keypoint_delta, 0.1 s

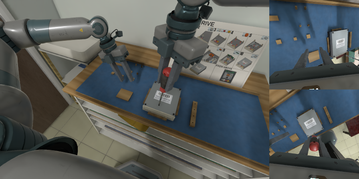R 101 291 270, -1 100 -1, 49 0 -87, 32. L -43 430 430, 37 92 -16, 84 -40 -38, 50. Camera 509, 0 77 64, 100 0 0

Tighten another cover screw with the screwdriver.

R520498491490501476512501524 L500500500
